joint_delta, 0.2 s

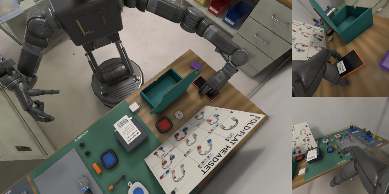R joints 24 46 27 137 67 -96 70, 420 -292 988, 30 64 -71, 91 -42 0, 96, tips 15 -12 123, 24 105 124, 6 106 125, -10 40 66, -22 39 60. L joints 79 47 -54 43 102 -90 -83, 587 417 814, 0 0 -100, -26 97 0, 83, tips 15 2 125, 24 -96 126, 6 -95 125, -10 -40 66, -21 -39 59. Torso joints 190. Base. Camera 759 -18 1581, -33 13 -94, 42 91 -2

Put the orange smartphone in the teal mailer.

R501500498499499500500500t500500500i499500500r500500500l501499501 L497499500497499502497491t500496500i500505500m500506501r500500500l500500500 B500500500
